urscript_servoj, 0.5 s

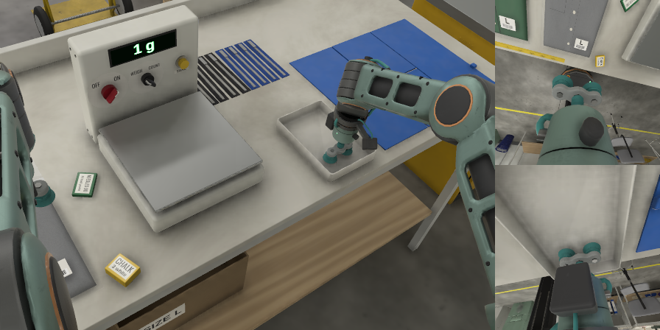R joints 109 32 17 58 39 -43 -54, 624 -506 10, -1 -1 -100, 0 -100 1, 0. L joints 142 -6 11 76 6 -66 7, 622 141 276, 0 0 -100, 0 -100 0, 40. Torso joints 670. Camera 156 165 842, 50 -43 -75, -57 -82 9
servoj([1.9062, 0.5542, 0.3011, 1.0136, 0.6744, -0.7556, -0.9348]) # right
rq_move(255) # right
servoj([2.4862, -0.0990, 0.1957, 1.3212, 0.1041, -1.1580, 0.1193]) # left
rq_move(0) # left
set_torso([0.670])

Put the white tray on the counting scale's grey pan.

servoj([1.8934, 0.5575, 0.3070, 1.0147, 0.6642, -0.7424, -0.9291]) # right
servoj([2.4856, -0.0993, 0.1957, 1.3203, 0.1041, -1.1587, 0.1194]) # left
